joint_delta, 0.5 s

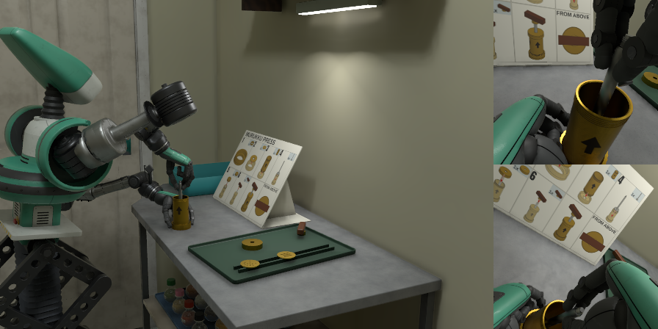R joints 135 39 -117 134 -106 82 -67, 412 -95 993, 1 0 -100, 95 -32 1, 4, tips 15 35 124, 24 54 125, 6 56 125, -10 43 56, -22 42 51. L joints 26 27 -47 119 34 -52 61, 414 -90 864, -15 -71 -68, -98 21 0, 39, tips 14 -9 124, 15 -82 125, 6 -45 63, -10 -43 56, -22 -42 51. Torso joints 237. Base. Camera -368 -1594 1424, 56 80 -21, 82 -57 0

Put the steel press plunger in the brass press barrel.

R535530537489556518438526t500483500i500517500m500515500r500500504l500498504 L500500500500499501499485t500476497i502524496m500500500r500500500l500500500 B500500500
